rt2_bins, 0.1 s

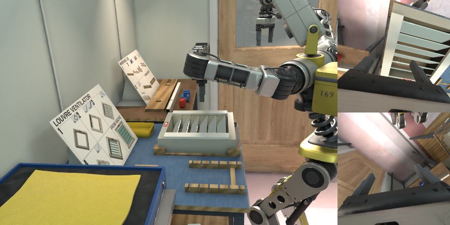R 381 -269 346, 0 0 -100, 0 100 0, 110. L 434 181 165, 1 0 -100, -60 80 0, 93. Base. Camera -426 1225 609, 67 -65 -36, -71 -70 -6

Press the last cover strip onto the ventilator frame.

0 128 128 128 128 128 128 0 122 128 138 128 128 128 0 128 128 128
